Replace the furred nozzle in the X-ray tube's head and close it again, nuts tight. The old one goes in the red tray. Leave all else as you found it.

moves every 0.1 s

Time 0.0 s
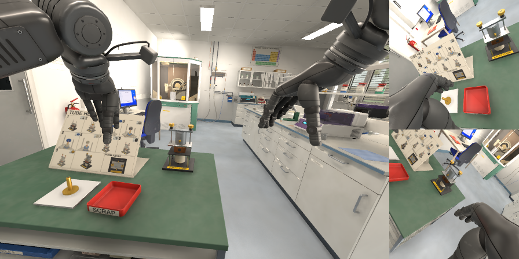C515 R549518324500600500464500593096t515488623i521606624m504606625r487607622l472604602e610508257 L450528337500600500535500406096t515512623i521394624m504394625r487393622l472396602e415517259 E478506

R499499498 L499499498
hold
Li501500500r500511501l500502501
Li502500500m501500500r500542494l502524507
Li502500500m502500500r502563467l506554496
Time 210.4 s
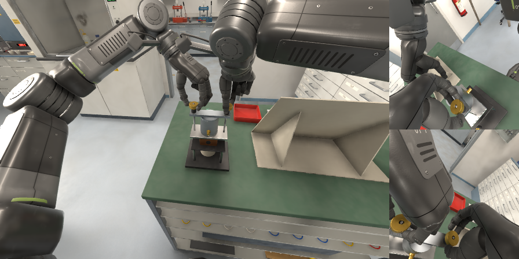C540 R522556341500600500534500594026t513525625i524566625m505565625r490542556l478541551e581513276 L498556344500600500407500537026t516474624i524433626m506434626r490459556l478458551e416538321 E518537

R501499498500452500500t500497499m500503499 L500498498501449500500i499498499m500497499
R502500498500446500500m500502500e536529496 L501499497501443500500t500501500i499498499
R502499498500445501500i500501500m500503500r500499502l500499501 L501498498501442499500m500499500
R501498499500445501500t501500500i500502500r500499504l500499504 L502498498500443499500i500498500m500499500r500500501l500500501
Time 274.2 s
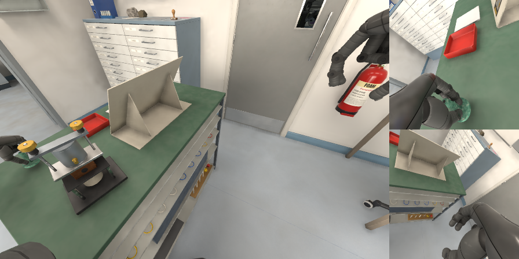C540 R567526308500600500463500593041t515518624i524575625m506575626r490540566l479539560e620512231 L344603336500600500500500400005t515464624i524445626m506443626r490460560l479460555e368579242 E518537

L515486537500496500500t501489497m500506497r500499497l500500498e495485527
L518489545500494500500t501488496i498507497l500499498e496483532
L519489548500493500500t501487496i498508497m500507497r500499498l500499498e497480536
L520489549500492501500r499499498l500499498
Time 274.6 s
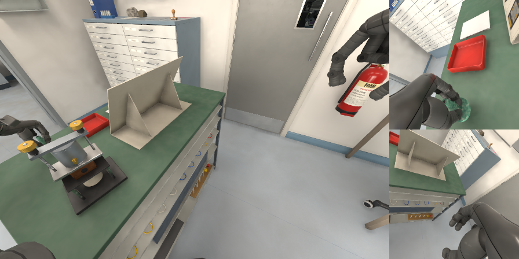C540 R567526308500600500463500593041t515518624i524575625m506575626r490540566l479539560e620512231 L349600350500600500507500400005t515464624i524446626m506443625r490459558l479460553e367572254 E518537

L520490548500492501500
L520490549501492500500r500499499l500499499
L519490549501492500500
L519490548501492500500
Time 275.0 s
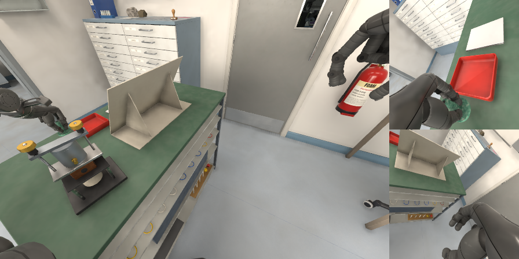C540 R567526308500600500463500593041t515518624i524575625m506575626r490540566l479539560e620512230 L357596371500600500519500402005t515464624i524446626m506443626r490458556l478458551e367560268 E518537

L519490547500493500500
L517493541500495500500
L514497533501497501500
L509503520501498501500
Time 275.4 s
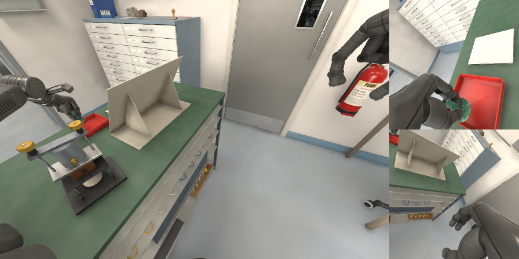C540 R567527308500600500463500593041t515518624i524575625m506575626r490540566l479539560e620512230 L363594385500600499525499403005t515464624i524446626m506443626r490458556l478458551e373549283 E518537

L504506509
L501505501
hold
hold
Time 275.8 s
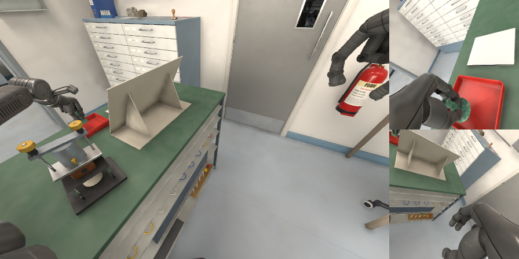C540 R567526308500600500463500593041t515518624i524575625m506575626r490540566l479539560e620512230 L364597388500600500526500403005t515464624i524446626m506443626r490458556l478458551e375548286 E518537

hold
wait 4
L500497498
hold
hold
